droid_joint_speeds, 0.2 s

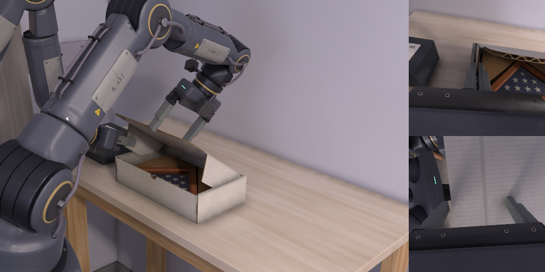R joints -24 55 -24 60 25 97 -78, 500 -35 182, -48 35 -81, 86 1 -50, 104. L joints -40 50 -32 134 16 -58 5, 509 137 107, 91 1 -41, 3 -100 4, 2. Torso joints 577. Base. Camera -261 -896 598, 67 66 -35, 71 -70 2

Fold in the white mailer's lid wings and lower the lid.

[0.00, 0.01, 0.00, 0.02, 0.00, -0.03, -0.01, 0.05, 0.00, 0.00, 0.00, -0.01, 0.01, 0.01, -0.01, 0.84, 0.000, 0.000, 0.000, 0.00]
